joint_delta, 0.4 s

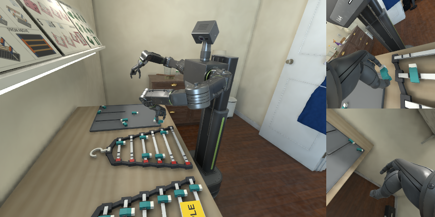R joints 144 93 -128 124 70 -79 47, 441 -403 222, 0 0 -100, 96 -26 0, 36, tips 13 6 105, 12 72 106, 5 36 62, -8 34 56, -18 33 50. L joints 89 38 -104 101 124 -79 -98, 389 104 67, 0 1 -100, 90 44 0, 28, tips 13 -12 104, 12 -66 105, 5 -38 53, -8 -36 47, -18 -35 43. Torso joints 689. Base. Camera 674 857 523, -33 -84 -42, -94 35 4

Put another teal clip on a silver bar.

R500499500500500500500501t500500500i500500500m500500500r500500500l499500499 L624499328626501474285485t499483497i502516497m500500500r500501500l500500500 B500500500
